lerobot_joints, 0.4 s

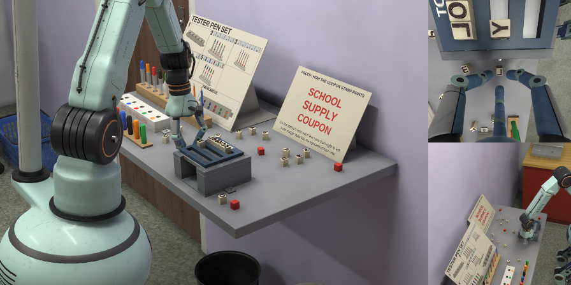R joints -34 27 114 -16 40 -101, 355 217 56, -1 -14 -99, -85 52 -6, 28, tips 0 -22 146, 19 11 147, -19 11 146. Torso joints 290. Base. Camera -531 -1244 868, 50 75 -43, 82 -57 -4
{"j1.pos": -34.1, "j2.pos": 26.8, "j3.pos": 114.3, "j4.pos": -16.2, "j5.pos": 39.5, "j6.pos": -101.2, "grip.pos": 19, "thumb_x.pos": 0.0, "thumb_y.pos": -21.5, "thumb_z.pos": 146.2, "index_x.pos": 19.1, "index_y.pos": 11.3, "index_z.pos": 146.7, "middle_x.pos": -18.8, "middle_y.pos": 10.9, "middle_z.pos": 146.4, "t1.pos": 290.5, "forward.pos": 0.0, "left.pos": 0.0, "turn_left.pos": 0.0}

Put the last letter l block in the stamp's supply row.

{"j1.pos": -34.1, "j2.pos": 27.0, "j3.pos": 114.4, "j4.pos": -16.4, "j5.pos": 39.1, "j6.pos": -101.3, "grip.pos": 19, "thumb_x.pos": 0.0, "thumb_y.pos": -21.0, "thumb_z.pos": 146.2, "index_x.pos": 18.1, "index_y.pos": 10.3, "index_z.pos": 146.7, "middle_x.pos": -17.8, "middle_y.pos": 10.9, "middle_z.pos": 146.4, "t1.pos": 290.5, "forward.pos": 0.0, "left.pos": 0.0, "turn_left.pos": 0.0}
